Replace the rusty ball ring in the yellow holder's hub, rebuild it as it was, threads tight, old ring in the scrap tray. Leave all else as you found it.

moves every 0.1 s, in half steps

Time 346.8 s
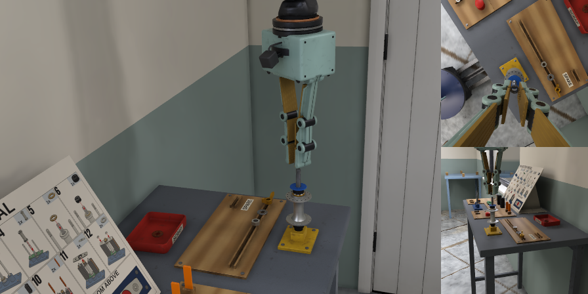C522 R531605491500600500449500586015e608440451

R500514498
R500520500
R500522500
R500534500
R500546500
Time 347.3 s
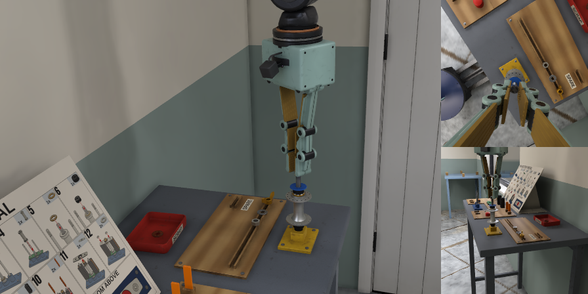C522 R531611491500600500449500586015e605443453

R500542500
R500524500
R500508500
R500502500
hold
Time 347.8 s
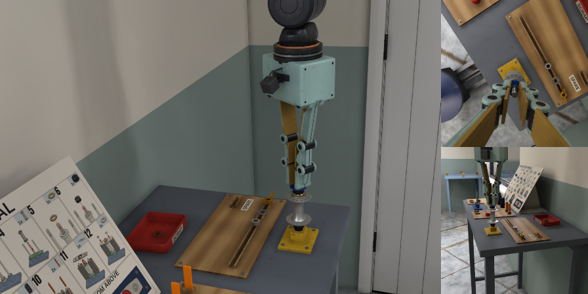C522 R531617491500600500449500586015e602445454

hold
R500502500500500500512
hold
hold
hold
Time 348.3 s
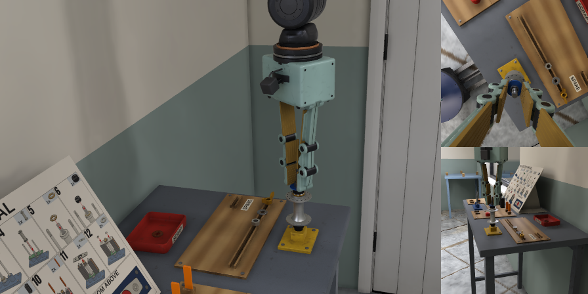C522 R531617491500600500449500586027e602445454

hold
hold
R500486500
R500468500500498500500
R500444500500488500500
R494434504500478500500
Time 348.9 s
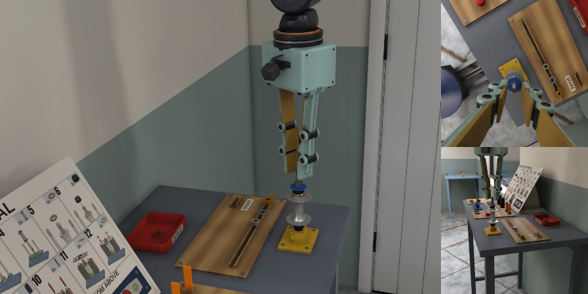C522 R531609491500600501444499583027e605442452

R473450519500472500500
R445478536498466498500
R432520545498464498500
R432552543500464498500
R441576536502464500500
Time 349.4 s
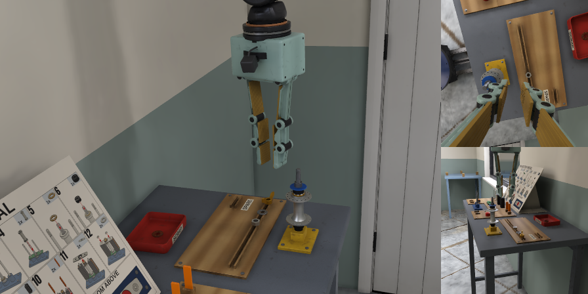C522 R517610500501600499421502562027e599449457

R451592530502462502500
R467598521500464504500
R477598515502464504500
R484592511502464504500
R492578504502464504500
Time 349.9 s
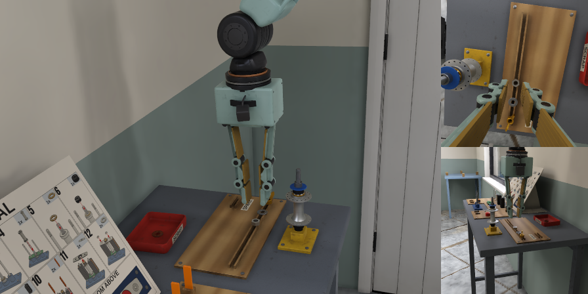C522 R510632505502600499407502536027e584466465

R498558502502468504500
R500536500502474504500
R500516500500484502500
R500504500500494502500
hold
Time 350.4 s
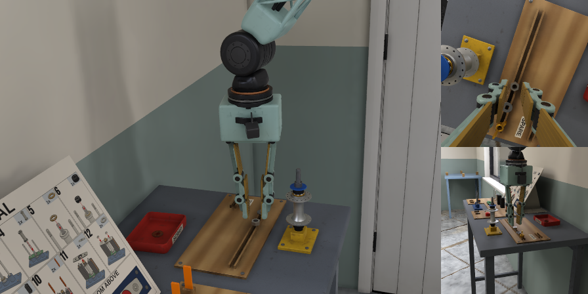C522 R510641505500600500401500517027e581470467

hold
R500514500
R500526500
R500528500
R500518500
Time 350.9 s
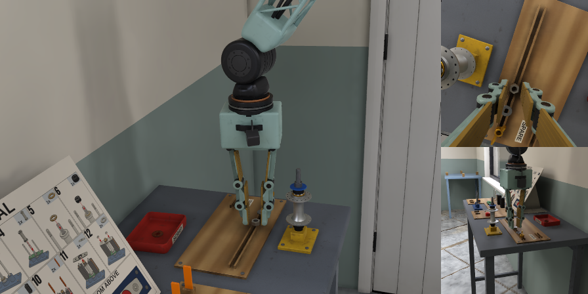C522 R510645505500600500401500517027e580473467

hold
R500504500
R500500500500500500482
hold
hold
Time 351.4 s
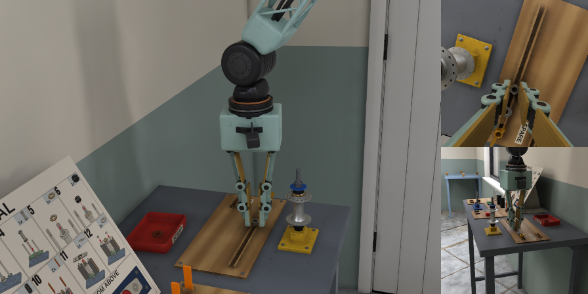C522 R510646505500600500401500517017e579473468

hold
hold
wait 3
R500486500
R500468500500498500500
R504436498500488500500
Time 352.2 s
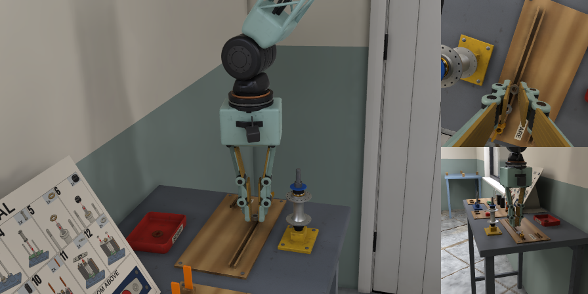C522 R510641505500600500401500515016e581471467

R506416496500478500500
R512400492500470498500
R518398489500464498500
R527398483498462498500
R537402477498460498500
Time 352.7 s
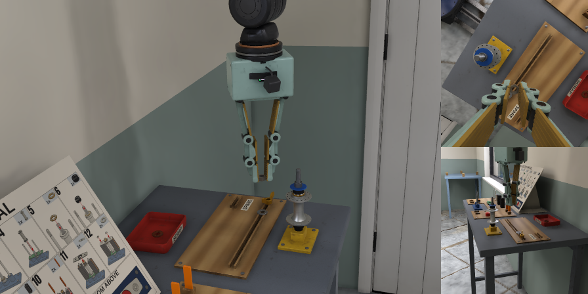C522 R515615502499600501401499485016e593455460

R549414468498460496500
R561432460498462496500
R566460458498462496500
R563488460498462496500
R541512472498466496500
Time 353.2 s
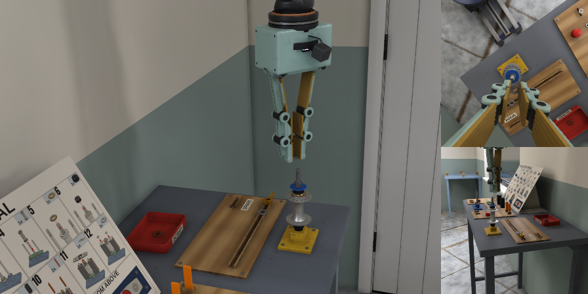C522 R530603492499600501412499452016e608440451

R522520487498472496500
R508518496498482496500
hold
R500500500500500500500
hold
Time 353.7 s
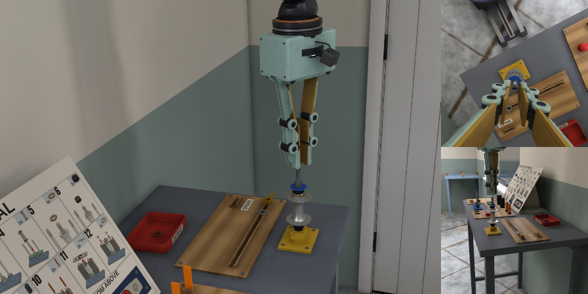C522 R531606491500600500418500443016e607440452

hold
R498506500
R498510500
R500514500
R502516500
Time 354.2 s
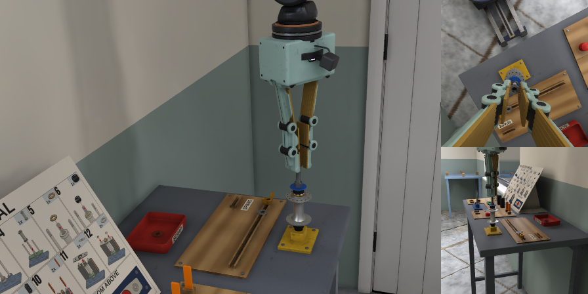C522 R531608491500600500418500443016e606441452

R500524500
R498532500
R500526500
R502516500
R500506500
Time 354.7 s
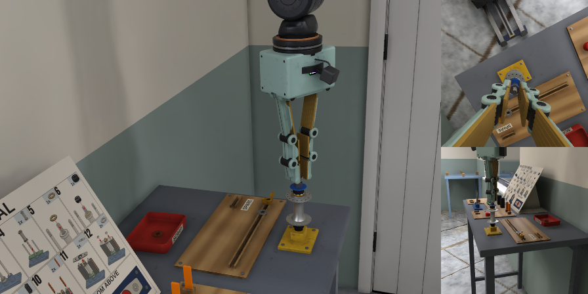C522 R531614491500600500418500443016e604444454

hold
hold
R500504500500534500500
R500504500500568500500
R500504500500584500500
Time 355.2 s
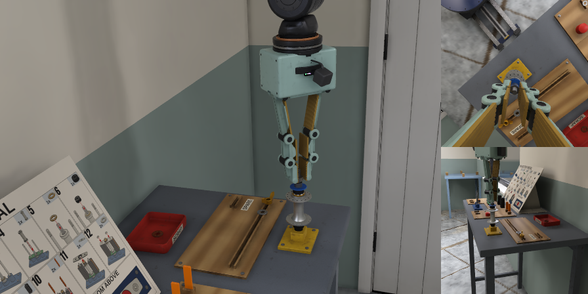C522 R531614491500600500407500464016e604444454

R500504500500586500500
R500504500500586500500
R500504500500584500500
R500504500500584500500
R500504500500586500500
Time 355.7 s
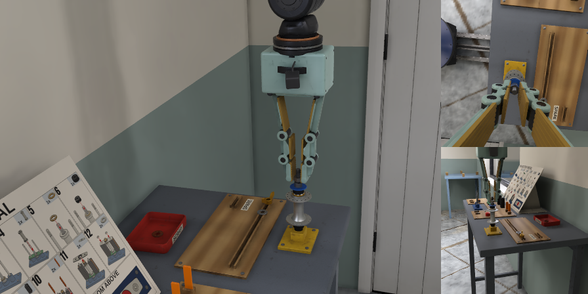C522 R531614491500600500411500546016e604444454

R500504500500586500500
R500504500500584500500
R500504500500586500500
R500504500500586500500
R498504500500586500500
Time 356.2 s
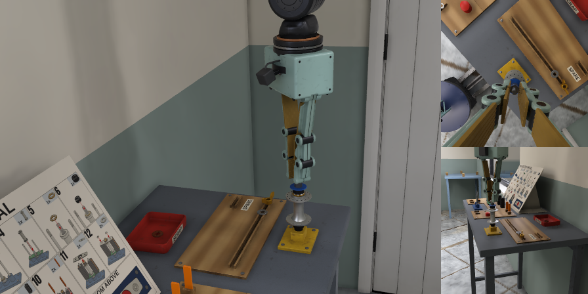C522 R531614491500600500469500595016e604444454

R498504500500584500500
R500504500500584500500
R500504500500584500500
R500504500500586500500
R500504500500586500500
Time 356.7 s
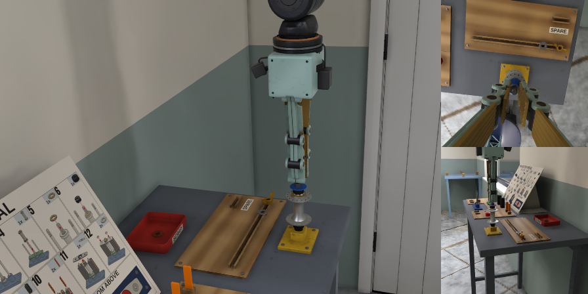C522 R531614491500600500544500590016e604444453

R500504500500584500500
R500504500500584500500
R500504500500586500500
R500504500500586500500
R500504502500584500500
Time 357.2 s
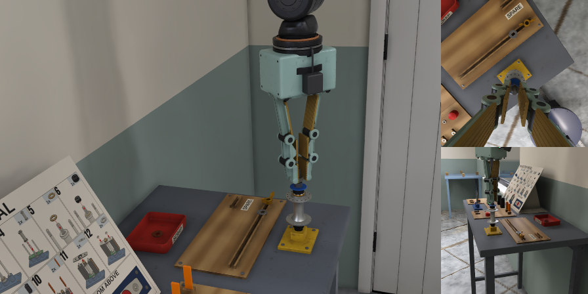C522 R531614491500600500591500540016e603444453

R500504500500584500500
R500504500500586500500
R500504500500586500500
R500504500500584500500
R500504500500584500500
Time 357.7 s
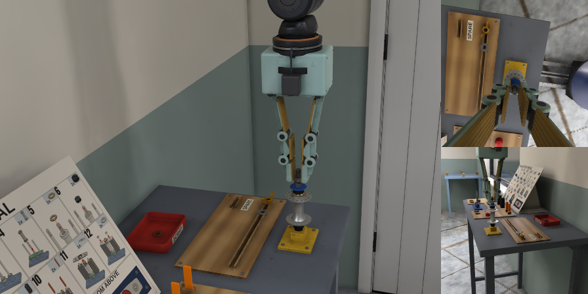C522 R531614491500600500591500459016e603444454

R500504500500586500500
R500504500500586500500
R500504500500586500500
R500504500500584500500
R500504500500586500500
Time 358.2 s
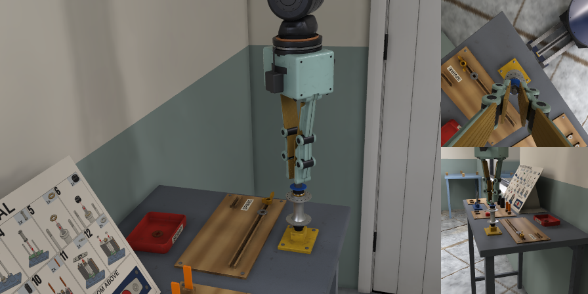C522 R531614491500600500536500407016e603444454

R500504500500586500500
R500504500500584500500
R500504500500584500500
R500504500500564500500
R500502500500530500500
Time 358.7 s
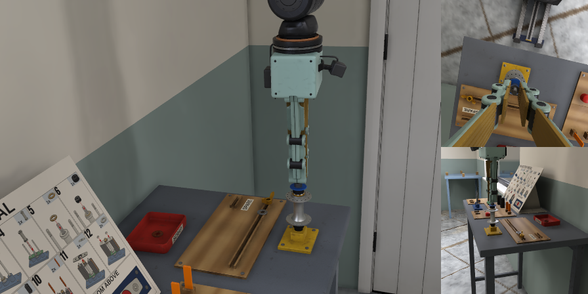C522 R531614491500600500471500404016e603444454

R500502500500508500500
hold
R500502500500500500511
hold
hold
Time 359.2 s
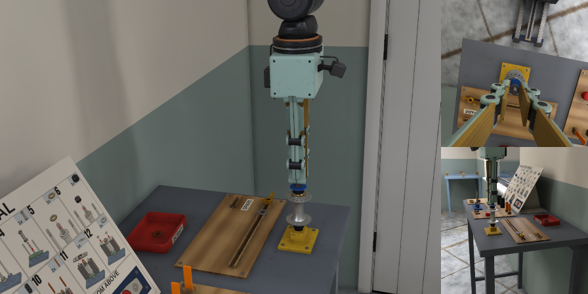C522 R531614491500600500470500405025e603444454

R500502500
hold
R500500500500480500500
R500500500500446500500
R500500500500422500500
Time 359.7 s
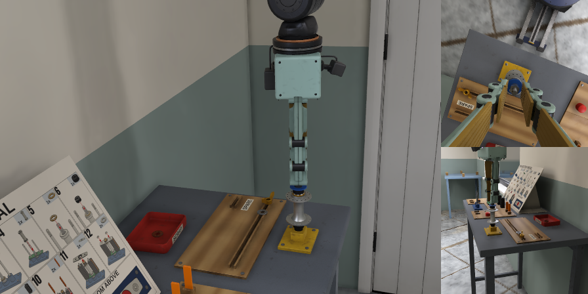C522 R531614491500600500487500401027e603444454

R500500500500416500500
R500500500500416500500
R500500500500416500500
R500500500500416500500
R500500500500416500500
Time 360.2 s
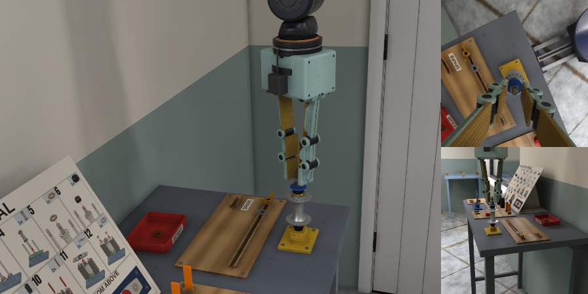C522 R531614491500600500566500425027e603444454

R500500500500416500500
R500500500500416500500
R500500500500416500500
R500500500500416500500
R500500500500416500500
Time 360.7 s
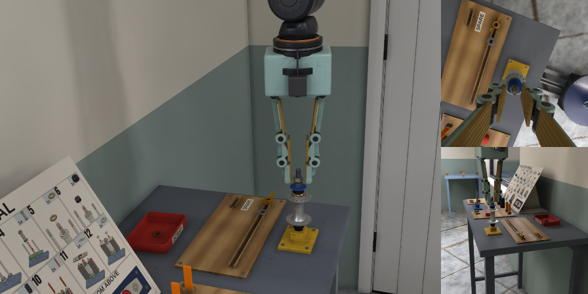C522 R531614491500600500599500486027e603444453

R500500500500416500500
R500500500500416500500
R500500500500418500500
R500500500500418500500
R500500500500416500500
